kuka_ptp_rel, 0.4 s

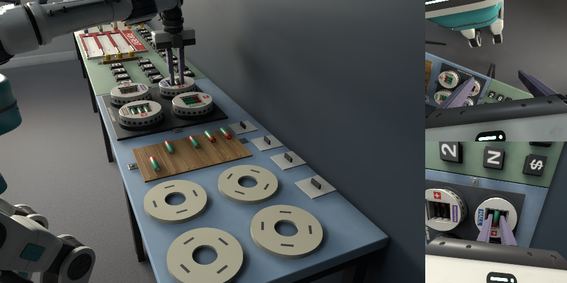R joints 95 20 -106 52 -77 82 -27, 613 -193 42, 0 0 -100, 85 -53 0, 21. L joints 125 30 -86 109 -54 100 -97, 327 89 285, 0 0 -100, 0 100 0, 128. Torso joints 303. Base. Camera -248 -979 483, 69 52 -51, 59 -81 -2

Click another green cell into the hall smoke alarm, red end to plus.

R: PTP_REL {A1 0.63, A2 0.27, A3 0.12, A4 0.63, A5 0.12, A6 0.49, A7 0.33}
R: GRIP(27.8)
L: PTP_REL {A1 0.03, A2 0.03, A3 0.02, A4 0.06, A5 0.03, A6 -0.01, A7 0.04}
